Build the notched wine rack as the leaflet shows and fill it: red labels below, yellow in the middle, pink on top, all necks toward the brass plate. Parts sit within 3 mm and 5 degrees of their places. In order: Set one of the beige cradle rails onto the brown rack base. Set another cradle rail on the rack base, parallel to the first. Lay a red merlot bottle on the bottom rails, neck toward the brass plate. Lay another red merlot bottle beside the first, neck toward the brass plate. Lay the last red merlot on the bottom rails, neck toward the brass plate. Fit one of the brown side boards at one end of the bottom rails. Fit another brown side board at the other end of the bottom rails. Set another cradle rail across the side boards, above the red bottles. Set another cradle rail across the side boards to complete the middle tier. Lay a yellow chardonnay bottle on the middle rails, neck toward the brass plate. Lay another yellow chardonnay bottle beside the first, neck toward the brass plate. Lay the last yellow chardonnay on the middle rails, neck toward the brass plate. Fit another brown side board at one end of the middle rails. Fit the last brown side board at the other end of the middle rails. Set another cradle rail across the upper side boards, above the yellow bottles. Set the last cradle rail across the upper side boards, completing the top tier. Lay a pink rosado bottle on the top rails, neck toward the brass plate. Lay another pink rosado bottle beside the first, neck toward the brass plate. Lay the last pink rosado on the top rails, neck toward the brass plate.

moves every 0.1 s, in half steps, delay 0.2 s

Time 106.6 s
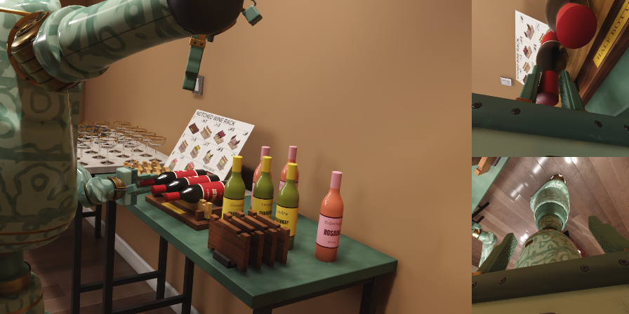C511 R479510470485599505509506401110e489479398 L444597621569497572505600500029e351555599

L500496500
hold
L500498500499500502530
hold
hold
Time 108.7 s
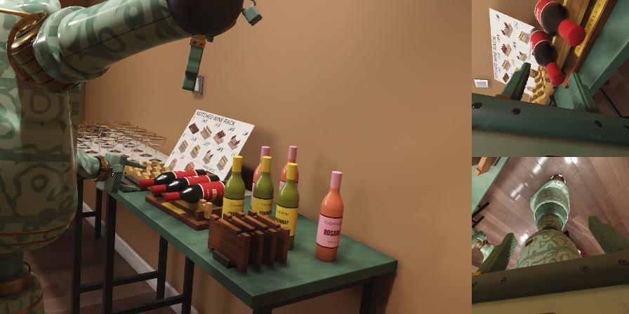C511 R478510470485599505509507401110e489479398 L436591608569534564481594472059e340544606

L513472495472504524500
L512474495471504523500
L512474495471504523500
L510474494472504524500
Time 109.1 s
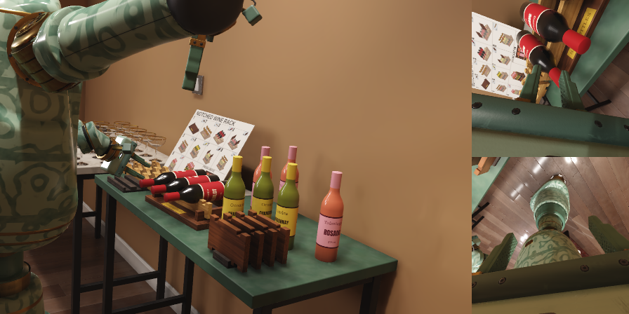C511 R478510470485599505509506401110e489479398 L439585607563557553464582455029e342536611

L510474494476504522500
L507478495479504519500
L504486496485504513500
L502492496490502506500
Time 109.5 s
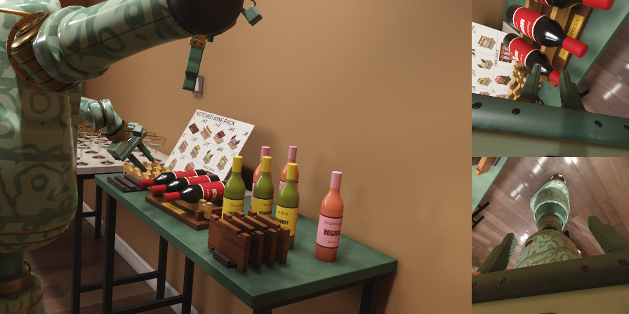C511 R479510470485599505509507401110e489479398 L441580605555574539451566444029e346531615

L501496498
L498498499499500502500
hold
hold
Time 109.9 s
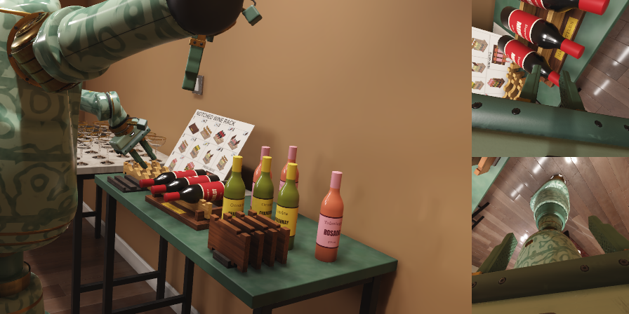C511 R478510470485599505509507401110e489479398 L441579605553577536448563442029e347530615

hold
hold
L500500500
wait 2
L500500500
B503502495
B509506487
B516510478
B521513470
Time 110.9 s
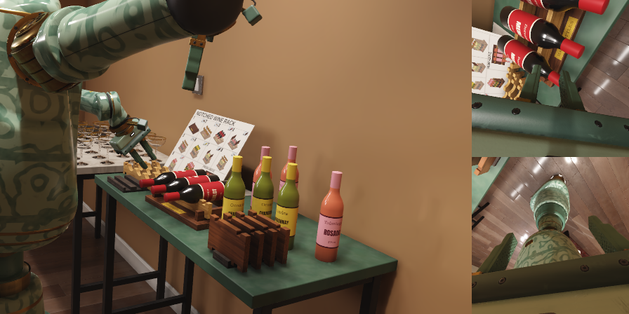C511 R478510469485599505508507401110e488479398 L443579605553577535448563442029e350530618

B525516464
B528518460
B529518458
B528517460
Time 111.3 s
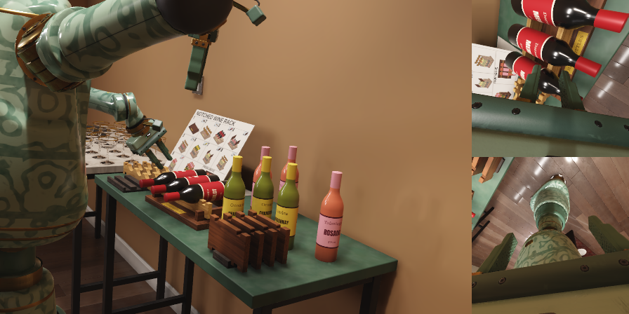C511 R481510471485599507499507400110e484479399 L458579609556577530442562447029e368530631

L500500500 B526516464
B522514469
B516510477
B509506486
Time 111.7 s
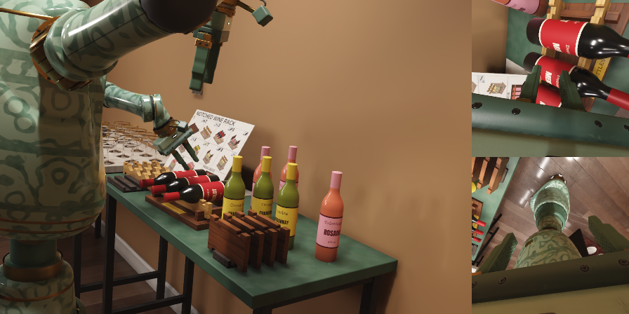C511 R485510472486599508488507401110e479479400 L477579613559577524437562454029e389530644

hold
hold
hold
hold
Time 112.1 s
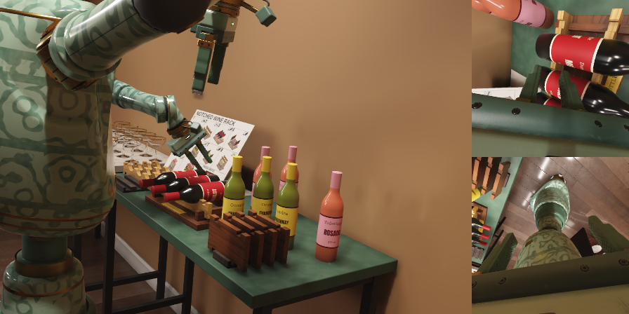C511 R486510472487599509485507401110e478479400 L483579613560577522435562456029e393530646

hold
L501498489498500504500
L502496474496500507500
L503496453492498512500
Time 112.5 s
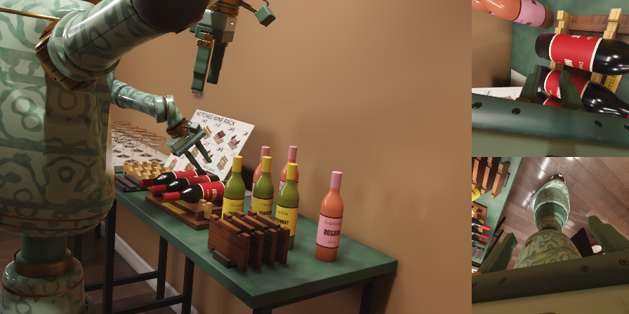C511 R486510473487599509485506401110e478479400 L483579613559577522435562456029e394530646

L508496430488498519500
L510494409485498526500
L511490392481498529500
L512490385480498530500
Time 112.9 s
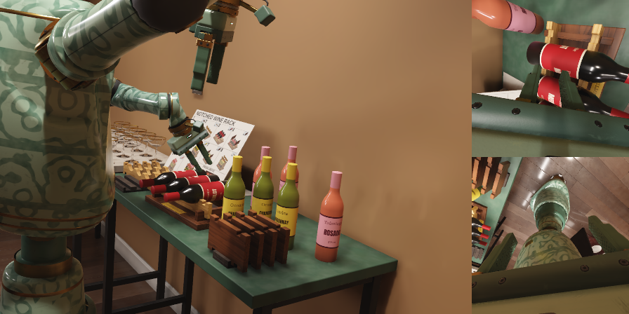C511 R486510473487599509485506401110e478479400 L484578602551584517430552452029e406536642

L511490383478498531500
L511490383478496531500
L513490384479496530500
L516496387482498527500
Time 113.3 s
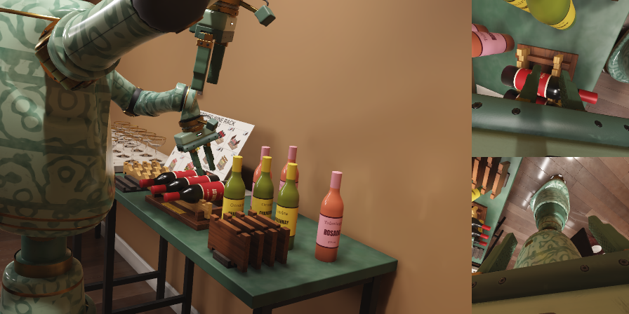C511 R486510472487599509485506401110e478479401 L486577578531595504421528445029e429538631

L523504391486500524500
L533516398492500521500
L541526404497500514500
L544536410504500511500
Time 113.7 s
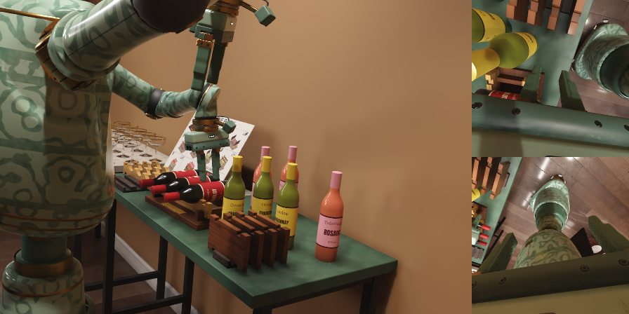C511 R486510472487599508485506401110e478479401 L490577555511599494419506442029e446536615

L549540415505502507500
L545538426506502505500e532512400
L536532440504500504500
L525522459503500504500
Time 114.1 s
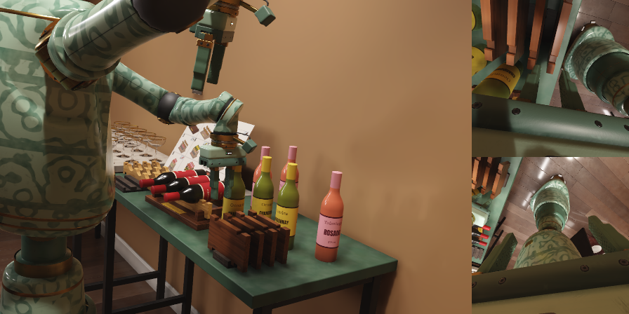C511 R486510472487599508485506401110e478479401 L500584536503600496418500442029e456538594

L516514477
L509506491
hold
L500500500
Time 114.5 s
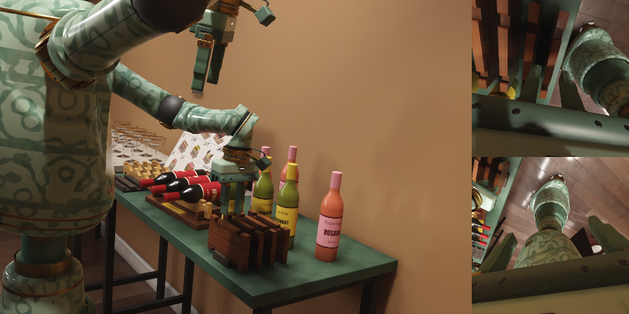C511 R486510472487599509485506401110e478479400 L504588528499600498418498442029e458538585

hold
hold
L498506499
L498516499
L497530496
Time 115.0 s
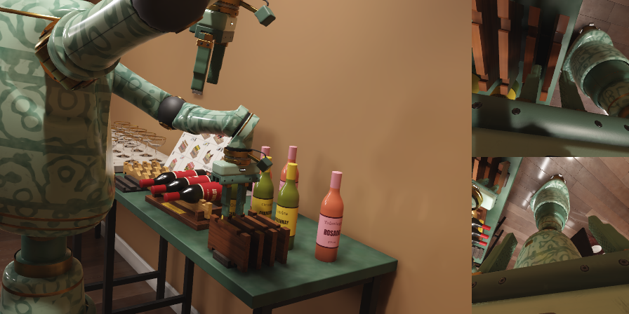C511 R486510472487599509485507401110e478479400 L505588528500600498418499442029e458538585

L499542497501502498500
L498548499
L497546501
L497536501
